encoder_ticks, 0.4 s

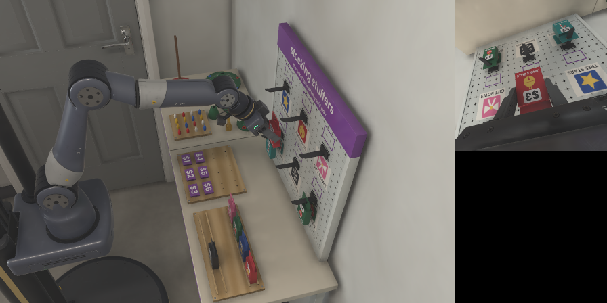R joints 1 32 67 -1 41 0, 700 -14 342, 65 -2 -76, 2 100 -1, 55. Torso joints 527. Base. Camera 336 -869 1177, 18 68 -71, 97 -26 0
2062,2414,2808,2042,2512,2052,55,527,0,0,2048

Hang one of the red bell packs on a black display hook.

2066,2491,2697,2058,2546,2036,53,527,0,0,2048
